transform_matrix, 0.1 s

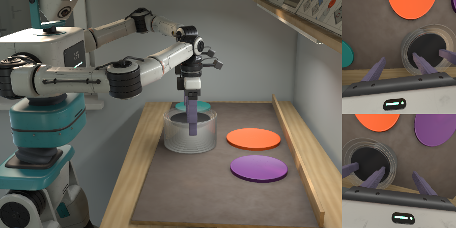R 513 -14 118, 0 2 -100, 13 -99 -2, 99. L 488 189 118, 1 -2 -100, 13 -99 2, 98. Base. Camera 597 -1339 603, -11 94 -32, 99 11 -2
right matrix: 0.992 0.126 -0.002 0.513 0.126 -0.992 0.016 -0.014 0.000 -0.016 -1.000 0.118; gripper: 0.099
left matrix: 0.992 0.127 0.008 0.488 0.127 -0.992 -0.020 0.189 0.005 0.021 -1.000 0.118; gripper: 0.098
base: 0.000 0.000 0.000

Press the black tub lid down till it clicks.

right matrix: 0.992 0.124 -0.001 0.514 0.124 -0.992 -0.002 -0.013 -0.001 0.002 -1.000 0.118
left matrix: 0.992 0.126 0.003 0.488 0.126 -0.992 -0.002 0.190 0.003 0.003 -1.000 0.118; gripper: 0.099
